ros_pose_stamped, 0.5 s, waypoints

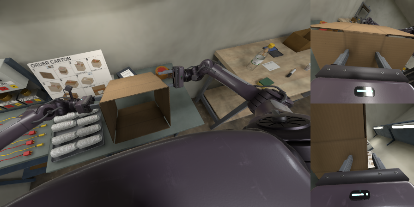R 497 -171 258, 5 100 4, 54 -6 84, 60. L 477 133 222, -6 -99 -9, -84 0 55, 80. Base. Head -17 60. Camera 120 -20 714, 47 -15 -87, -30 -95 0
right_pose: {position: {x: 0.4965, y: -0.1705, z: 0.2582}, orientation: {x: -0.213, y: -0.659, z: -0.696, w: 0.188}}
right_gripper: {position: 0.0598}
left_pose: {position: {x: 0.4774, y: 0.1333, z: 0.2220}, orientation: {x: 0.638, y: -0.370, z: 0.302, w: 0.604}}
left_gripper: {position: 0.0801}
base: {forward: 0.0000, left: 0.0000, turn_left: 0.000}
head: {pan: -0.302, tilt: 1.049}

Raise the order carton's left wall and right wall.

right_pose: {position: {x: 0.5103, y: -0.1553, z: 0.2434}, orientation: {x: -0.380, y: -0.581, z: -0.627, w: 0.353}}
right_gripper: {position: 0.0599}
left_pose: {position: {x: 0.4764, y: 0.1322, z: 0.2223}, orientation: {x: 0.694, y: -0.207, z: 0.132, w: 0.677}}
left_gripper: {position: 0.0800}
base: {forward: -0.0003, left: 0.0000, turn_left: 0.000}
